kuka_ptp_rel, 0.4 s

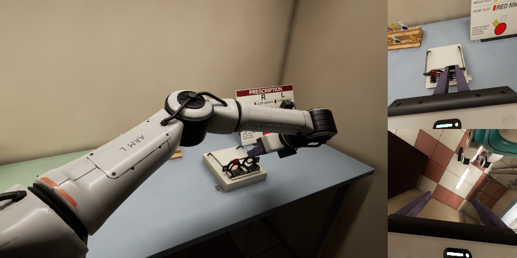R joints -13 134 44 104 138 -99 41, 346 -273 318, 0 0 -100, 0 100 0, 128. L joints 100 16 -111 55 -115 93 106, 671 316 120, 27 65 -71, 92 -38 0, 18. Torso joints 356. Base. Head 46 26. Camera 134 66 477, 63 65 -43, 72 -70 0

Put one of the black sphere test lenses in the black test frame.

L: PTP_REL {A1 -0.39, A2 -0.26, A3 -0.08, A4 -0.42, A5 -0.04, A6 -0.12, A7 0.25}
L: GRIP(0.0)
